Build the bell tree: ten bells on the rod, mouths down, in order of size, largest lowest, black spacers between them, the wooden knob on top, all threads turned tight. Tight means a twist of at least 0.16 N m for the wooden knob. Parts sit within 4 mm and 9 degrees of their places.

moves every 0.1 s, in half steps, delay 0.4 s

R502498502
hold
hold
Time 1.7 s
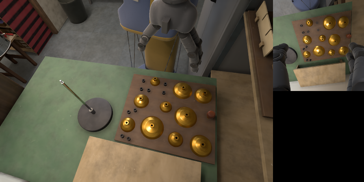C561 R516595330500600500588500453152t500408677i515590678m485590678e427491397

R504498501
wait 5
Rt500501500i500499500m500499500
R502496502t500509500i500491500m500491500
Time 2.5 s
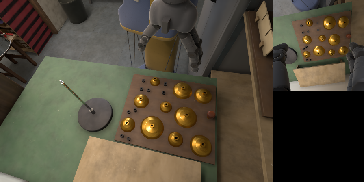C561 R516594330500600500588500453152t500408677i515590678m485590678e427491397

R502494502t500512500i500488500m500488500
Rt500511499i500489499m500489499
R504496501t500508499i500490499m500490499
Rt500506500i500489500m500489500
Rt500506500i500488500m500488500
Rt500506500i500488500m500488500
Rt500507500i500488500m500488500
R504498503t500508500i500488500m500488500
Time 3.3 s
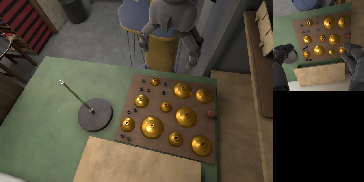C561 R516594330500600500588500453127t500423676i515573678m485573678e427491397

R505498505t500509500i500488500m500488500
Rt500509500i500488497m500488497
Rt500509500i500488492m500488492
R502498500t500510500i500487486m500487486
Rt500510500i500488486m500488486
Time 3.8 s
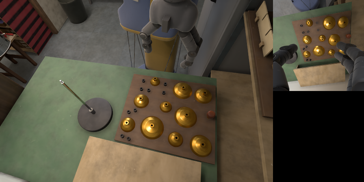C561 R516594330500600500588500453098t500434677i515555678m485555678e427491397

Rt500511495i500489490m500489490
Rt500512489i500490495m500490495
R502498502t500512485i500493499m500493499
R498498500t500512487i500495500m500495500 B499500502
R494498497500502500500t500509492i500496500m500496500 B498500504
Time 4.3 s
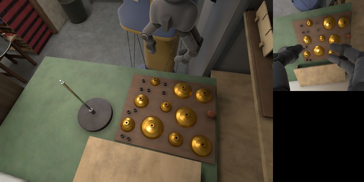C561 R516594330500600500588500453062t500449677i515534663m485534663e427491397

R490498496t500507497 B498499505
R486498496500504500500t500505499 B497499507
R481498495t500505500 B496499509
R479498493500504502500t500503500 B495499510
R475498492500506502500t500504499i500498499m500498499 B495499512
